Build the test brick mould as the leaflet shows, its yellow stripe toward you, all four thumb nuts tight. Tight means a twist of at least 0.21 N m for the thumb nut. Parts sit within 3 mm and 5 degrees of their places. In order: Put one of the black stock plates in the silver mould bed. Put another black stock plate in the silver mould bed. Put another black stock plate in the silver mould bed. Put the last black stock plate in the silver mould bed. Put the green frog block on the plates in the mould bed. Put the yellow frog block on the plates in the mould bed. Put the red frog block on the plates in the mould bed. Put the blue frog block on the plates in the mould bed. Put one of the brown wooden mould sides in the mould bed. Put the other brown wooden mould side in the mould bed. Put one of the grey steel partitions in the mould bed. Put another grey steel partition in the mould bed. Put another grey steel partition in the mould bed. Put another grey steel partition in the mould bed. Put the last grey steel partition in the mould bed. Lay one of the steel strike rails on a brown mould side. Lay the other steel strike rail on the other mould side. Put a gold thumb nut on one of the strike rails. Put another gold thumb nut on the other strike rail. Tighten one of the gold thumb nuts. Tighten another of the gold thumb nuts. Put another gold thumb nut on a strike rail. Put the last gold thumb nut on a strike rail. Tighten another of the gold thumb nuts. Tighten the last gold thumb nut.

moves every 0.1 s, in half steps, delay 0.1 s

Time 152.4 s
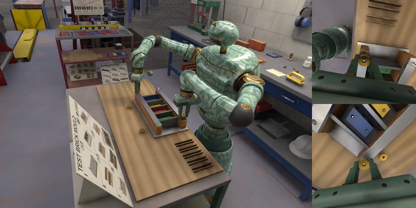C533 R481652518500600499460499408027e505591587 L544653459500600500401500489027e588606401

R504502502499604497500 L499502502501606498500
R502502501501604498500 L499502502501606498500
R503502499501604498500 L497502501501604498500
R503502499498604499500 L497502501501606498500
R502502501498606499500 L496502503500608500500
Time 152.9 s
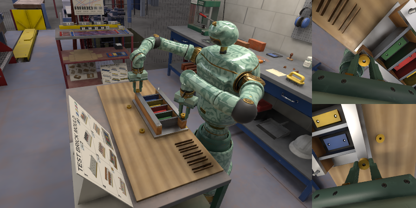C533 R481652519500600499402500482027e504594588 L545653459500600500436500577027e588600401

R502500501499604497500 L496502503502606501500
R500500500500606500500 L496502503502608501500
R500500500500604500500 L496502503500606500500
R500500500498602499500 L495502504501606498500
R500500500500604500500 L495500504503608499500
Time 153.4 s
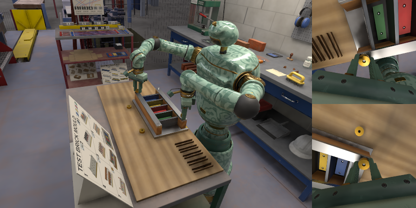C533 R482652518500600500430501571027e503597588 L545653458500600499529500596027e589596402

R500500500500604500500 L495500504502606501500
R500500500500604500500 L497500505502606501500
R499500502500602500500 L496500507503606499500
R499500502500604500500 L496500507503608499500
R499500502500602500500 L498500508503608499500
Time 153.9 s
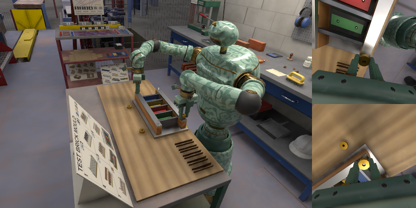C533 R482652518501600499520500598027e503601588 L544653458500600499596500528027e590592402

R499500502500604500500 L499500506503608499500
R499500502500604500500 L499500506503606499500
R501500503500602500500 L499500506501606498500
R501500503500604500500 L501500507501608498500
R501500503502602501500 L501500507501606498500e499484506
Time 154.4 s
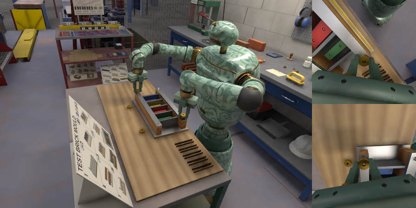C533 R481652518501600499592500538027e502605588 L544654458499600500576500435027e590589403

R501500503502604501500 L502500505501606498500
R503498504500596500500 L502500505501598498500
R503498504500560500500 L502500505501562498500
hold
L502500505501506498500
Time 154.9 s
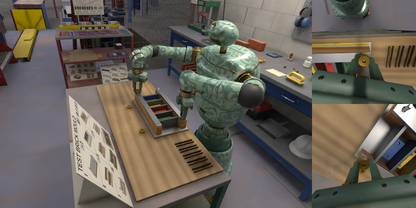C533 R481652518500600499593499464027e502609587 L544654459499600500509500400027e591586404

hold
hold
R503500504500500500515 L502500505501500498515
R503500504500500500512 L503500504501500498512
hold
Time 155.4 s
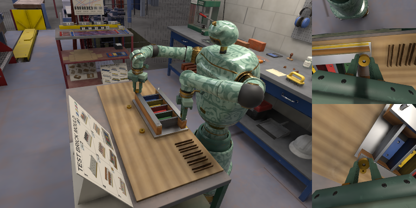C533 R481652518500600499593499463041e502609588 L544654459500600500508500400042e590586404

hold
R503498499500492500500 L500498500500492500500
R502496501500456500500 L500496500500456500500
R500496500500416500500 L502496501498418499500
R500498500500398500500 L502496501498400499500
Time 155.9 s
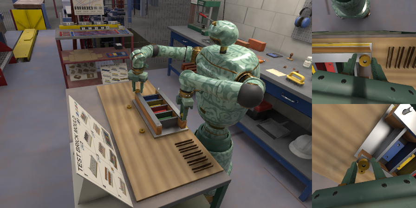C533 R481652519500600499599499486039e502607588 L544653459500600500530500405039e590587404

R500498500500396500500 L500496500499396502500
R502498501500396500500 L500498500499396502500
R502498501500398500500 L502498501500398500500
R500498500500396500500 L502500501500396500500
R500500500500398500500 L502500501499396502500e498508499
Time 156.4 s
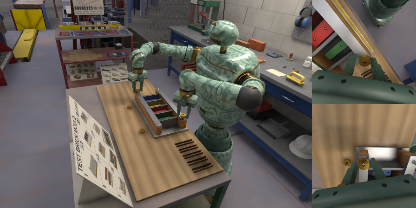C533 R482652519501600500567500574039e503601588 L544653459501600500596499472039e590591403

R502498501497396501500 L502500501499396502500
R502498501498396499500 L502498501500398500500
R499498502500396500500 L500498500500396500500
R500500500500398500500 L500500500500396500500
R502498501500396500500 L500500500499396502500
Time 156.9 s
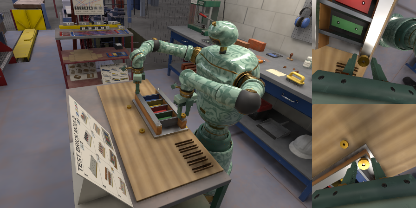C533 R481652519501600499475501597039e503598588 L544653459500600500577500564039e589594402

R502498501500396500500 L502500501497396501500
R502498501500398500500 L502498501500398500500
R500500500498396499500 L502500501500396500500
R500498500498394499500 L500500500500396500500
R500498500499396502500 L500498500499396502500
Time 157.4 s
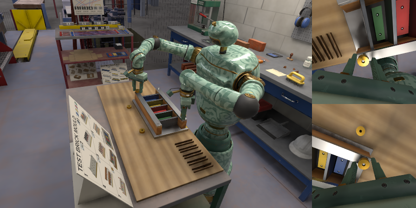C533 R481652518501600499406501534039e504594588 L544653459500600500490500599039e589598401

R502498501500396500500 L502498501497396501500
R502498501500396500500 L502500501498396499500e495510502
R500498500500396500500 L502500501500396500500
R500500500500396500500 L502500501500396500500
R502498501500396500500 L500500500499396502500
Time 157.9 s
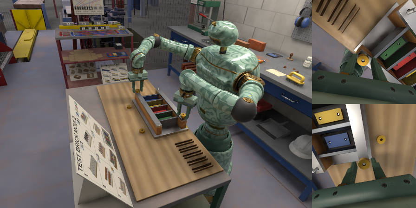C533 R481652518500600499420500440039e504591587 L544653459500600500412500547039e588603401

R502498501500396500500 L500500500499396502500
R500498500500398500500 L502498501500398500500
R502500501500396500500 L502498501500396500500
R502500501500396500500 L500500500500396500500
R500498500500404500500 L502500501500404500500
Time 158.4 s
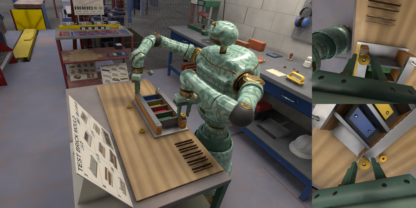C533 R482652519500600499505499400039e505589587 L544653459500600500412500452039e587609401

R500498500500440500500 L502500501500440500500
hold
R502498501500498500500 L502500501500498500500
hold
R502500501500500500481 L500498500500500500481
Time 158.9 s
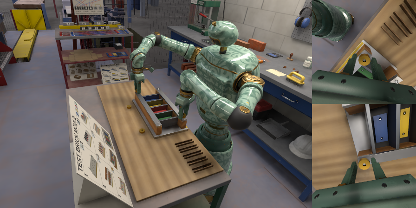C533 R481651518500600499541499409039e505588587 L544653459500600500436500424039e587611401

hold
hold
hold
R499500502500526500500 L502498501500526500500
R499500502500570500490 L502498501500570500490
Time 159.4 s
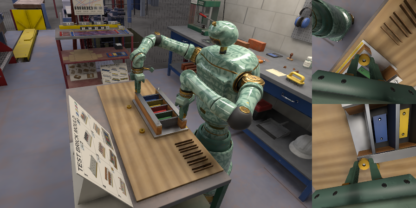C533 R482651518500600499534499406027e505589587 L544653459500600501430500428027e587610401

R499500502500600500500 L502498501500600500500
R499500502500610500500 L502498501500610500500
R501500503500612500500 L500498500500610500500
R501500503500614500500 L500498500500610500500
R501500503501612498500 L500498500500612500500
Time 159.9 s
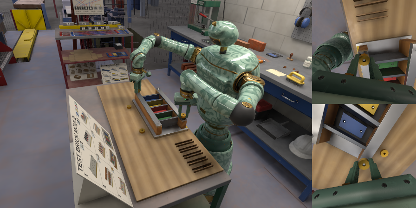C533 R482652518500600499439499420027e505591587 L544653459500600500402500520027e588604401

R501500503501610498500 L498498499500610500500
R501500503500614500500 L497498501501612498500
R501500503500614500500 L497498501501610498500
R501500503500610500500 L497498501500610500500
R501500503500612500500 L495498502500612500500
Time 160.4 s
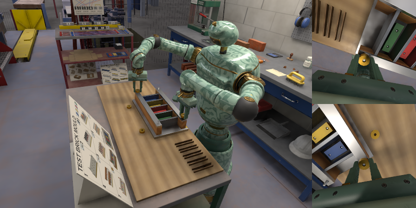C533 R481652518500600499401500512027e504594588 L545653459501600500468500595027e589599401

R501500503500612500500 L495498502500612500500
R501500503500610500500 L495498504502610501500
R502500501500612500500 L495498504502612501500
R502500501500612500500 L495498504502612501500
R502500501500612500500 L495498506502612501500
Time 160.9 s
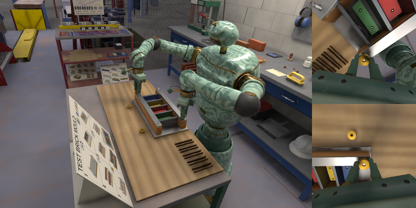C533 R481652518500600499461501592027e503597588 L545653458501600499566500575027e589594402

R502500501500610500500 L496498507503610499500
R502500501500610500500 L496498507503610499500e504480502
R502500501500610500500 L496498507503610499500
R502500501500610500500 L498498508503612499500
R502500501500608500500 L498498508503610499500
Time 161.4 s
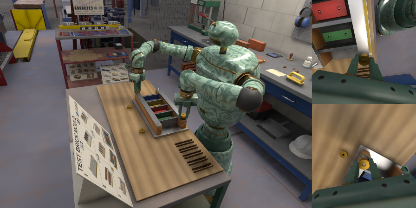C533 R481652518500600499560500580027e503601588 L544653458500600499598500481027e590589403

R502500501500610500500 L500498509503612499500
R502500501500612500500 L501498507504612497500
R502500501500612500500 L501498507502612496500
R502502501500610500500 L501498507501612498500
R502502501500586500500 L502498505501588498500
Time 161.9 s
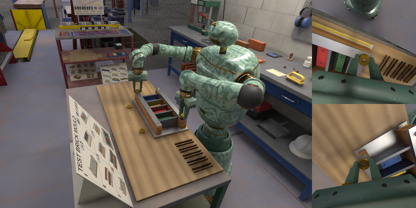C533 R481652518500600499599500488027e502606588 L544653458500600500532500405027e590587404

R502500501500542500500 L502498505501542498500
hold
hold
R502500501500500500514 L502498505501500498514
R502500501500500500512 L502498505501500498512
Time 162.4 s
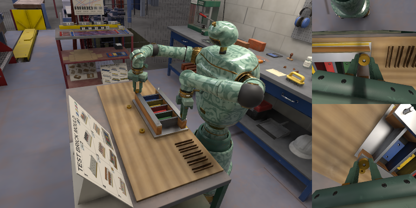C533 R481652518500600499595499470041e502607588 L544653459500600500514500401041e590586404

hold
L503500499500498500500
R502500501500492500500 L503500499500492500500
R502500501500456500500 L500498500500456500500
R500498500500418500500 L500498500500418500500
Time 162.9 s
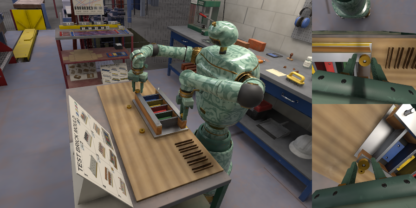C533 R482652519500600499599499484039e502607588 L544653459500600500528500404039e590587404

R500498500500400500500 L502500501499400502500
R502498501500398500500 L502500501499396502500
R502498501500396500500 L502498501500396500500e499504502
R500498500500394500500e502490501 L500498500500396500500
R500498500500398500500 L500500500500398500500
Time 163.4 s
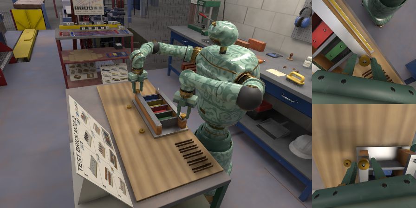C533 R482652518501600499570500572039e503602588 L544653459500600500595500468039e590589403

R500500500500396500500 L502500501500396500500
R500498500498396499500 L502498501500394500500
R502498501498396499500 L502500501499396502500
R501498503499396502500 L500500500497396501500
R502498501499396502500 L500500500498396499500
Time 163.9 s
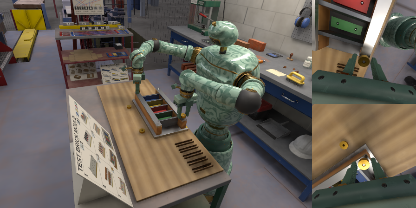C533 R482652519500600499479501598039e503598588 L544653459500600500579500561039e589593402

R500498500500396500500 L502498501500396500500
R500500500500398500500 L502500501499398502500
R500498500500398500500 L502500501499398502500
R502498501500396500500 L502500501500396500500
R502498501500396500500 L500498500500396500500
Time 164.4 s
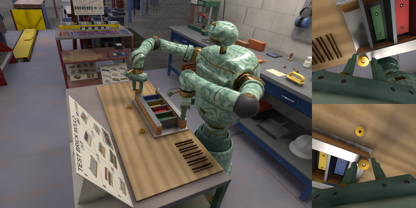C533 R481652518500600499407501537039e504595588 L544653459500600500493500600039e589597401

R502498501500396500500 L500498500500396500500
R502498501500398500500 L502500501497398501500
R500498500500398500500 L502500501497398501500
R500500500500396500500 L502500501500396500500
R500500500500396500500 L500500500500398500500
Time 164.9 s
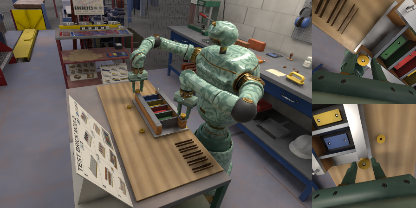C533 R481652518500600499418500443039e504592587 L544653459500600500413500550039e588602401

R502498501500396500500 L500500500500396500500
R502498501500406500500 L502498501499404502500
R502498501500440500500 L502498501500440500500
R502498501501478498500 L502500501500480500500
hold
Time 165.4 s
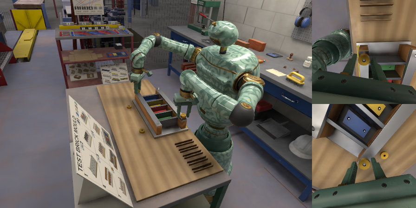C533 R482652519500600499470499404039e505590587 L544653459500600500401500485039e587606401

hold
L500498500500500500500
R500500500500500500481 L500498500500500500481
hold
hold
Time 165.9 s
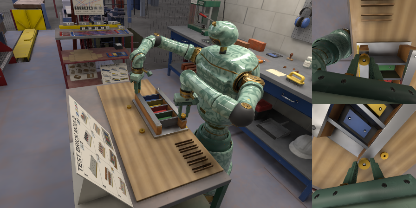C533 R481652518501600499470500404027e505590587 L544653459500600500401500485027e587606401

hold
R502500501500524500500 L500500500500524500500e502486501
R502500501500564500500 L500500500500564500490
R502500501500592500490 L500500500500592500500
R502500501500602500500 L498500499500602500500
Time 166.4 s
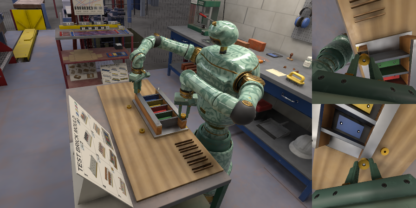C533 R481652518501600499435500424027e505591587 L545653459500600500403500525027e588603401

R502500501500604500500 L498500499500604500500
R502500501500602500500 L497500501500604500500
R502500501500602500500 L497500501500604500500
R502500501500602500500 L496500500500604500500
R502500501500604500500 L495500502501606498500
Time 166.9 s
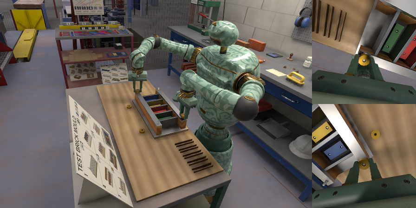C533 R482652518500600499401501511027e504594588 L545653459500600500466500594027e589598401

R502500501500602500500 L495500502501604498500
R502500501500604500500 L495500502502606501500
R500500500500604500500 L495500504502604501500
R500500500500602500500 L495500504502604501500
R500500500500600500500 L495498504504604502500
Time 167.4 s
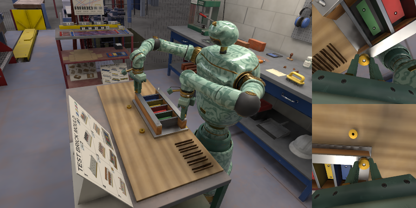C533 R482652518500600499453501588027e503597588 L545653458501600499559500581027e589594402

R500500500500602500500 L495498506503604499500
R502500501500604500500 L496498507503606499500
R501500503501604498500 L496498507503606499500
R502500501501600498500 L498498508503604499500
R502500501500602500500 L498498508503604499500
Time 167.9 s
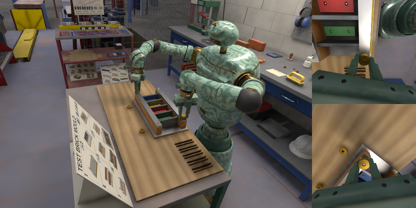C533 R482652518500600499546501589027e503601588 L544653458500600499600500497027e590590403

R501500503500602500500 L498498508503604499500
R501500503500602500500 L501498507504604497500
R501500503500602500500 L501498507504604497500
R501500503500602500500 L501498507501606498500
R501500503500600500500 L502498505501604498500
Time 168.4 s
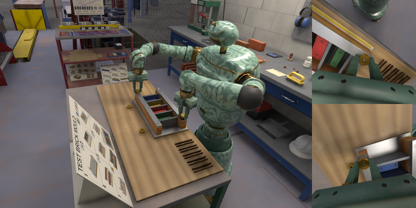C533 R481652518500600499599500514027e502605588 L544653458500600500554500416027e590588403

R501500503500602500500 L502498505501604498500e499486506
R504500502500604500500 L502498505501604498500
R504500502500580500500 L503498504501582498500
R504500502500538500500 L503498504501540498500
hold
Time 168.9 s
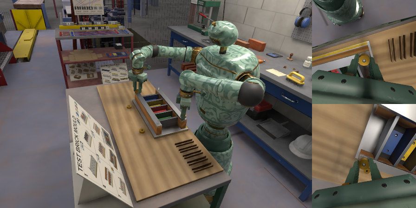C533 R481652518500600499582499443027e502609587 L544653459500600500483500402027e590585404

hold
R504500502500498500515 L503498504500502500514
R504500502500498500512 L503498504500502500512
hold
R502500501500500500500
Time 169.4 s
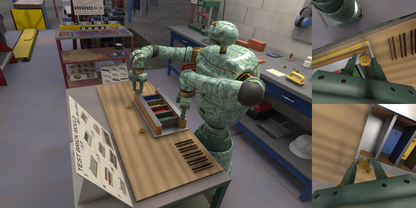C533 R482652519500600499582499442039e502609588 L544653459500600500481500402039e590585404

R500500500500492500500 L500500500501492498500
R500498500500456500500 L500500500500456500500
R500498500500418500500 L502500501500418500500
R500498500500400500500 L502498501500400500500
R502498501500398500500 L500498500500398500500
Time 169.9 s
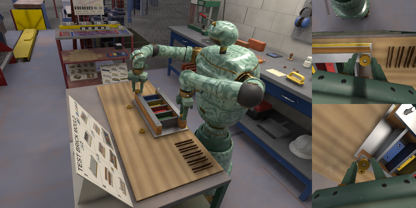C533 R481652518500600499600500490039e502606588 L544653459500600500533500405039e590587404

R501498503500396500500 L502500501500396500500e500502500
R502498501500396500500 L502500501499396502500
R500498500500396500500 L502498501499396502500
R500498500500396500500 L501498498500396500500
R500498500500398500500 L501500498500398500500
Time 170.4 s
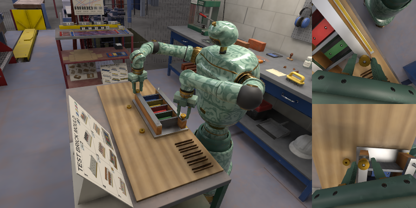C533 R481652518500600499563500578039e503601588 L544653459500600500597500475039e590589403

R502500501500398500500 L502500501500398500500
R502498501498396499500 L501500503500396500500
R502498501498396499500 L502500501500396500500
R500498500500396500500 L500500500497396501500
R500498500500396500500 L502498501497396501500
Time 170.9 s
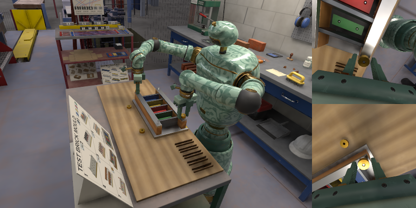C533 R482652518501600499470501596039e503597588 L544654459500600500575500567039e589593402

R500498500500398500500 L502498501500398500500
R502498501499398502500 L502500501500398500500
R502498501500398500500 L500500500499398502500
R499498502500396500500 L502500501499396502500
R500500500500396500500 L500498500500396500500
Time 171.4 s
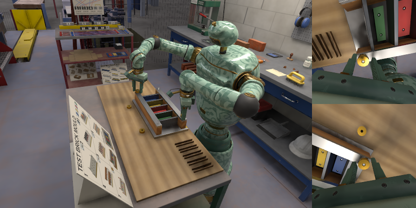C533 R481652519500600500404500529039e504594587 L544653459500600500487500599039e589597401

R502500501498396499500 L500500500500396500500
R502498501500398500500 L500500500498398499500
R502498501500398500500 L502498501498398499500
R500498500500398500500 L502498501499398502500
R500498500500396500500 L502500501499396502500
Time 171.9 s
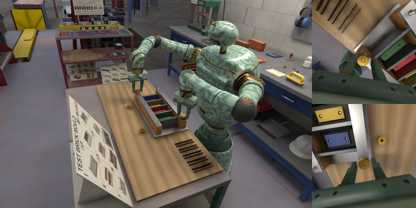C533 R481652519500600499422500437039e504591587 L544653459500600500410500544039e588602401

R502498501500394500500 L502500501500396500500
R502500501500396500500 L500500500500396500500
R502500501500396500500 L502500501498396499500
R500498500500404500500 L502500501498404499500
R500498500500440500500 L502498501499440502500
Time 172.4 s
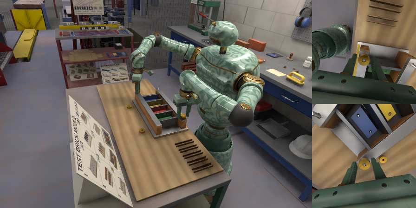C533 R481652519500600499508499400039e505589587 L544653459501600500413501452039e587608401

hold
L502500501500498500500
R502498501500500500500
R502498501500500500481 L500500500500500500481
hold
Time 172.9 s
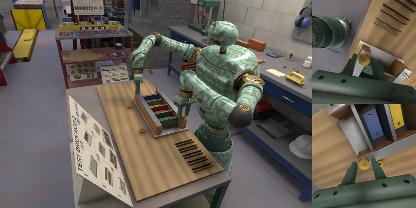C533 R482652518500600499517499402028e505589587 L544653459500600500418500443027e587609401

hold
hold
R501500503500526500500 L502498501500526500500
R501500503500570500500 L502498501501570498490
R501500503500600500490 L500498500501600498500
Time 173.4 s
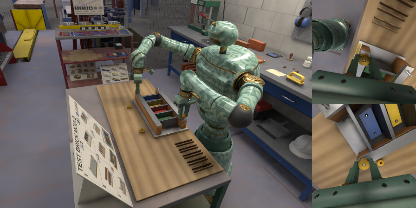C533 R482652518500600499493499400027e505589587 L544653459500600500406500465027e587607401

R501500503501610498500 L500498500501608498500
R501500503501612498500 L500498500500610500500
R502500501500612500500 L498498499500610500500
R502500501500610500500 L498498499500610500500e503472504
R502500501500612500500 L498498499500610500500
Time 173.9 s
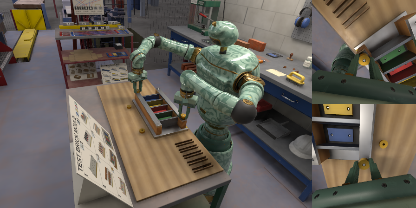C533 R482652518500600499411500455027e504592587 L545654459500600500422500563027e588601401

R502500501500612500500 L496498500500610500500
R502500501500614500500 L496498500500612500500
R502500501500612500500 L495498502500610500500
R502500501500612500500 L495498502500612500500
R502500501500610500500 L494498504502612501500
